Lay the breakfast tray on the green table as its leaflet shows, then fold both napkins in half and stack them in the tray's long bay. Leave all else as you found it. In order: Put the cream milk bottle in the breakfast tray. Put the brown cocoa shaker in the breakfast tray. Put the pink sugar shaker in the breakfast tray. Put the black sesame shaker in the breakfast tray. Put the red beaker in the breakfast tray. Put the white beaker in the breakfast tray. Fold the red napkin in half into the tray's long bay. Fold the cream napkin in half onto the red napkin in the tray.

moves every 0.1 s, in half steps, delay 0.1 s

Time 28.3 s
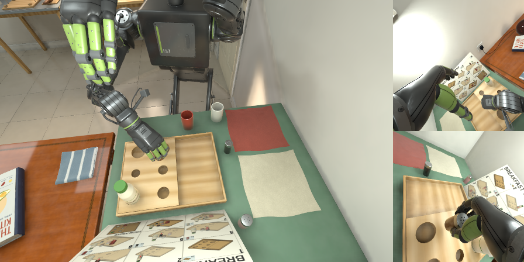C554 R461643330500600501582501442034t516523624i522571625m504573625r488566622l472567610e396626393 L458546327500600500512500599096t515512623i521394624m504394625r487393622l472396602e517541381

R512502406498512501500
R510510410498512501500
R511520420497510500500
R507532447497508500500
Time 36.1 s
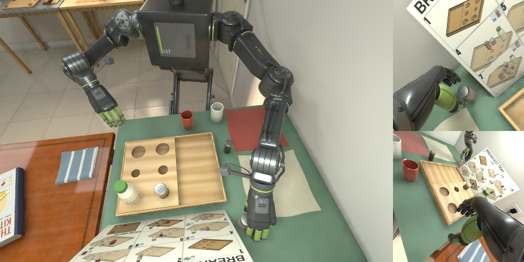C554 R416635367500600500567500426062t515508624i521586626m504586625r488586622l473585610e357624434 L537655275500600500505500600048t516481624i521419625m504417625r488417622l473419611e564600371

L500530503i500498500l499496498
L500518503t499513501l499496498
Ll499496498
Ll499497498
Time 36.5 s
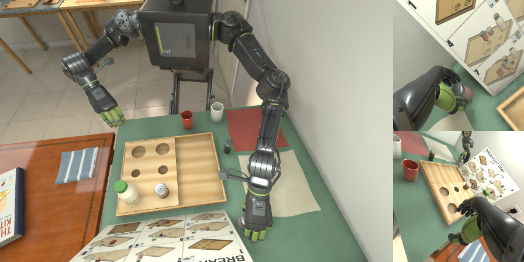C554 R417635367500600500567500426062t515508624i521586626m504586625r488586622l473585610e357624434 L537661275500600500505500600054t515487624i521419625m504418625r488417622l473419611e563604372

Ll499497498
Ll499497498
Lt500494500i500505500m500504500r500505500l499495498
Ll499495498
Li500505500m500504500r500505500l499495498
Lt500496500i500505500m500504500r500505500l499496498
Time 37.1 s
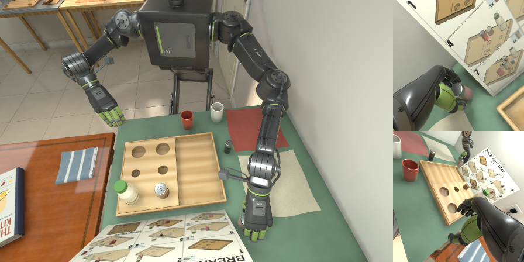C554 R416635367500600500567500426062t515508624i521586626m504586625r488586622l473585610e357624434 L537661275500600500505500600046t515484624i521423625m504422625r488421622l473418611e563604372

Lt500496500i500505500m500504500r500505500l499496498
Li500505500m500504500r500505500l499492498
Lt500496500i500505500m500504500r500505500
Lt500496500i500505500m500504500r500505500
